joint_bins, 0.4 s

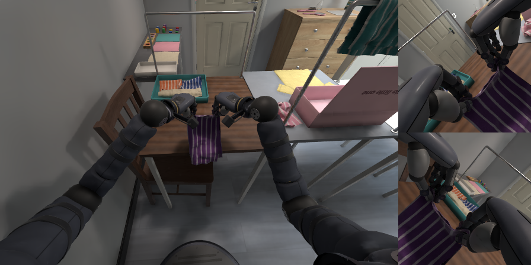R joints 28 15 -15 114 30 -74 0, 593 -108 941, 37 20 -91, 80 43 42, 0, tips 16 40 125, 22 52 126, 4 49 126, -13 47 121, -28 49 110. L joints 42 16 -41 109 21 -69 24, 593 -10 942, 36 -21 -91, -79 45 -42, 0, tips 15 -42 123, 21 -56 125, 4 -53 125, -13 -49 122, -28 -51 109. Torso joints 637. Base. Head -4 48. Camera 129 -6 1347, 67 -5 -74, -7 -100 0

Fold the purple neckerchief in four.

131 125 126 93 131 161 112 0 128 128 128 128 128 128 128 128 128 128 128 128 128 128 128 129 124 127 93 130 160 116 0 128 128 128 128 128 128 128 128 128 128 128 128 128 128 128 128 128 128 128 128 128
